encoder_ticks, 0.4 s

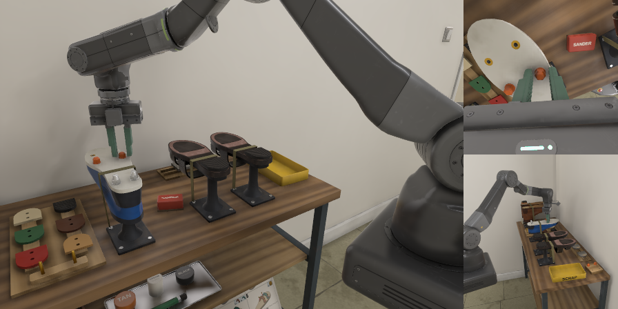R joints -28 60 46 0 74 -115, 692 260 173, 0 0 -100, -60 -80 0, 24. Torso joints 466. Base. Camera 7 589 452, 64 -67 -37, -72 -69 1
1731,2729,2574,2047,2890,739,24,466,0,0,2048

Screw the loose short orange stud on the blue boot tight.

1730,2729,2573,2046,2891,482,24,466,0,0,2048
